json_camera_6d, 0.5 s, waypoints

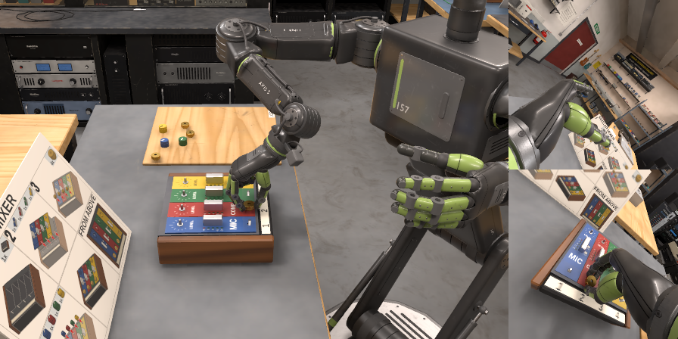R -12 75 1139, -1 84 54, -100 1 -3, 16, tips 15 29 124, 23 60 125, 5 61 126, -10 43 56, -22 42 51. L 194 -2 666, -95 -24 17, 26 -42 87, 96, tips 15 12 123, 21 -106 124, 4 -106 125, -13 -107 122, -28 -104 102. Base. Camera 782, 2 -83 -55
{"right": {"position": [-0.012, 0.075, 1.139], "rotation": [0.025, 0.540, -0.841, -1.000, 0.007, -0.026], "gripper": 0.016, "thumb": [0.015, 0.029, 0.124], "index": [0.023, 0.060, 0.125], "middle": [0.005, 0.061, 0.126], "ring": [-0.010, 0.043, 0.056], "little": [-0.022, 0.042, 0.051]}, "left": {"position": [0.194, -0.002, 0.666], "rotation": [0.141, -0.876, -0.461, 0.262, -0.416, 0.871], "gripper": 0.096, "thumb": [0.015, 0.012, 0.123], "index": [0.021, -0.106, 0.124], "middle": [0.004, -0.106, 0.125], "ring": [-0.013, -0.107, 0.122], "little": [-0.028, -0.104, 0.102]}, "base": [0.000, 0.000, 0.000]}

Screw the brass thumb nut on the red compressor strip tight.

{"right": {"position": [-0.010, 0.074, 1.138], "rotation": [-0.636, 0.420, -0.647, -0.771, -0.360, 0.525], "gripper": 0.025, "thumb": [0.016, 0.023, 0.124], "index": [0.024, 0.065, 0.125], "middle": [0.005, 0.065, 0.126], "ring": [-0.011, 0.042, 0.057], "little": [-0.021, 0.042, 0.051]}, "left": {"position": [0.195, -0.002, 0.666], "rotation": [0.143, -0.877, -0.460, 0.262, -0.414, 0.872], "gripper": 0.096, "thumb": [0.015, 0.012, 0.123], "index": [0.021, -0.106, 0.124], "middle": [0.004, -0.106, 0.125], "ring": [-0.013, -0.107, 0.122], "little": [-0.028, -0.104, 0.102]}, "base": [0.000, 0.000, 0.000]}
